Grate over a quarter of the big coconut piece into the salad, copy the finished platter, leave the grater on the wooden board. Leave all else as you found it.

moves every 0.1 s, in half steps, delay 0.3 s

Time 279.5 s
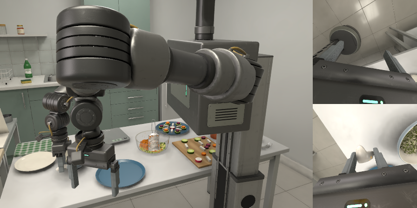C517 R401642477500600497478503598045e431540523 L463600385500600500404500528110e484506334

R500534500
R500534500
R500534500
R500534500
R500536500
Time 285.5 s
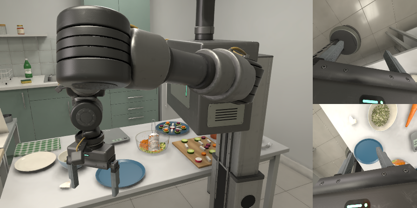C517 R420593497500600500481500598060e438501550 L463600385500600500404500528110e484506334

hold
hold
hold
hold
hold
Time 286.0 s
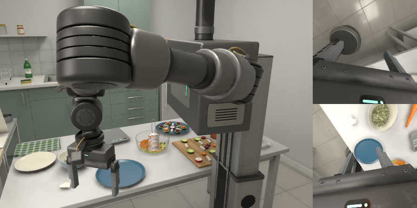C517 R420593497500600500481500598060e438501550 L463600385500600500404500528110e484506334

hold
hold
hold
hold
hold
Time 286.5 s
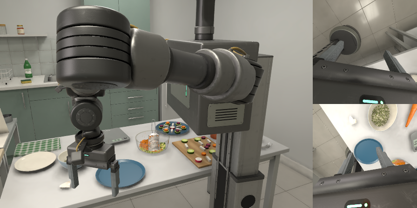C517 R420593497500600500481500598060e438501550 L463600385500600500404500528110e484506334

hold
hold
hold
hold
hold
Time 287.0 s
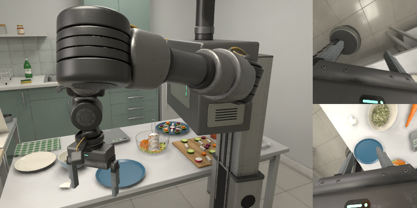C517 R420593497500600500481500598060e438501550 L463600385500600500404500528110e484506334

hold
hold
R500498500 L500498500
R500488500e500488500 L500488500e500488500
R500472500e500472500 L500472500e500472500
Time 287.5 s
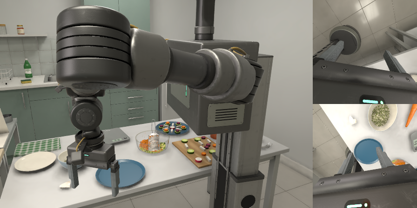C517 R420593497500600500481500598060e438501550 L463600385500600500404500528110e484506334

R503458500e501458502 L500458500e500458500
R503448500e501452502 L503448500e502452499
R500448500e501452502 L503448500e502452499
R500454500e500456500 L500454500e500454500
R500460500e500458500 L498460501e498458501
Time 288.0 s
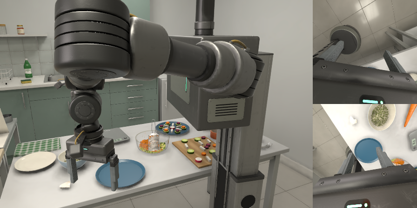C517 R420587497500600500481500598060e439496550 L463595385500600500404500528110e484500334

R500472500e497466500 L498472501e496468501
R500488500 L500488500
hold
R500500500
hold
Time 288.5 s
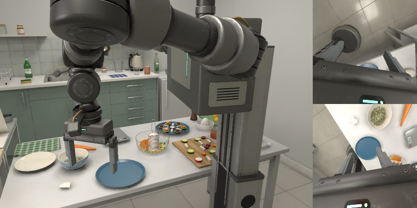C517 R420576497500600500481500598060e439484550 L463583385500600500404500528110e484489334

hold
hold
B498500501
B492500502
B482500503
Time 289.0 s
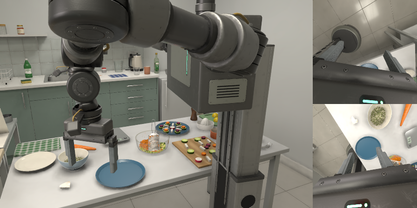C517 R420576497500600500481500598060e438484550 L463583385500600500404500528110e484489334

B471500505
B461500508
B452500510
B444499511
B439499511
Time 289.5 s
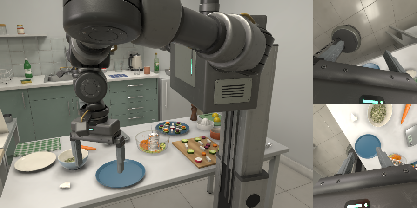C517 R425576497501600500480500598060e445484551 L469584385500600500404500527110e492489335

B435499511
B433499511
B433499512
B434499511
B438500510
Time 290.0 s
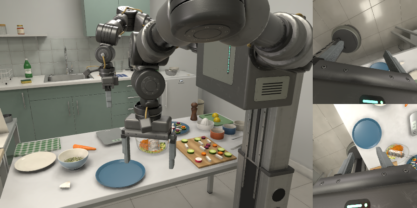C517 R451576499500600500476500597060e471484554 L499583389500600500403500524110e526489340

B444500510
B451500510
B459500509
B468500506
B478500504
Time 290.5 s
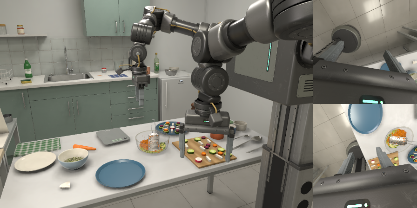C517 R487575504500600500472500596060e500484559 L540583396499600500402500519110e564489347

B490500502
B497500498
B501500492
B501500484
B500500477
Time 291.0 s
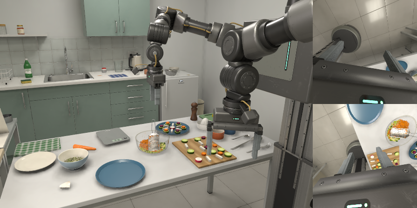C517 R501575506500600500470500595060e513484561 L556583399499600500402499517110e582489350

B499500470
R505498506 L504496505 B500500464
B500500457
B500500452
B500500446
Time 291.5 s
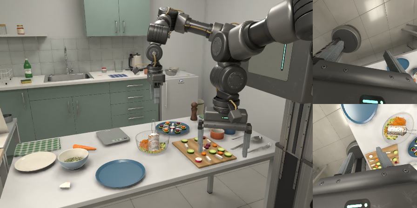C517 R502576514500600500476500597060e518484569 L550583404500600500403500524110e573489354

L500500503 B500500441
R503498503 B500500435
L503498503 B500500432
B500500427
B500500423
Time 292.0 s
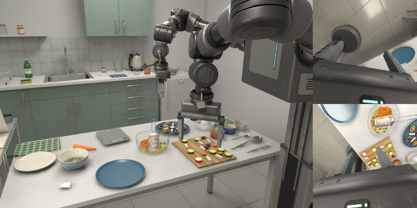C517 R510576540500600500495500600060e536484591 L536583423500600500409500542110e549489370

B500500421
B500500418
B500500417
B500500416
R503500500 B500500414
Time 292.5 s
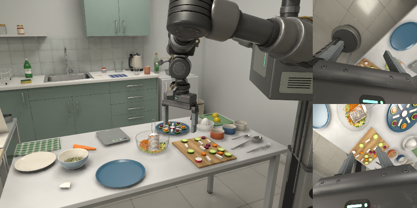C517 R530576574500600500523500597060e569484615 L523583454500600500424500565110e521489399

B500500415
B500500416
R502498499 B500500418
B500500419
B500500422
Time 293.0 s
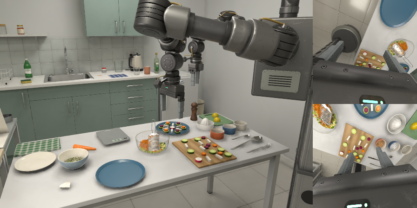C517 R563576604500600500552500585060e613484631 L519583492500600500448500585110e500489440

B500500425
B500500430
B500500433
R499500498 B500500438
B500500444
